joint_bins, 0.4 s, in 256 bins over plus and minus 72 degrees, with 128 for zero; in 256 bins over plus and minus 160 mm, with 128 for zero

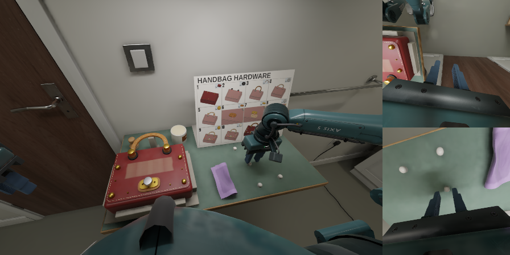R joints 82 72 -97 123 -100 80 -129, 360 -299 38, 0 0 -100, -1 100 0, 29. L joints 108 88 -95 131 -82 99 -146, 306 350 173, 0 1 -100, 16 99 1, 30. Torso joints 348. Base. Head -10 43. Camera 111 -15 481, 72 -13 -68, -18 -98 0

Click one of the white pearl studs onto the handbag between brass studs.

128 127 126 127 127 127 128 67 128 128 128 128 128 128 128 70 128 128 128 128 128 128
